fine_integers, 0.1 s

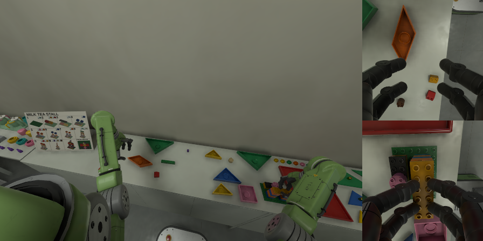R 414 -482 111, 0 0 -100, -100 -1 0, 9, tips 18 -11 147, 18 14 148, -18 14 148, -18 -12 147. L 410 395 217, 1 0 -100, -100 0 -1, 42, tips 19 29 146, 18 -29 146, -18 -29 146, -18 29 147. Base. Camera 113 15 816, 71 13 -70, 18 -98 0
41382,-48240,11069,-22267,22135,42,855,1796,-1063,14661,1842,1393,14776,-1842,1403,14775,-1842,-1246,14721,40954,39505,21697,-22233,22138,-65,4245,1893,2904,14614,1842,-2941,14639,-1842,-2920,14644,-1842,2907,14658,0,0,0

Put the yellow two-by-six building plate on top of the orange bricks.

41373,-48022,10905,-22269,22132,32,0,1886,940,13647,1842,-1708,13073,-1842,-1897,12926,-1842,1857,12970,41015,39474,21689,-22233,22139,-53,4215,1893,2888,14611,1842,-2918,14638,-1842,-2953,14650,-1842,2886,14624,-2,10,2
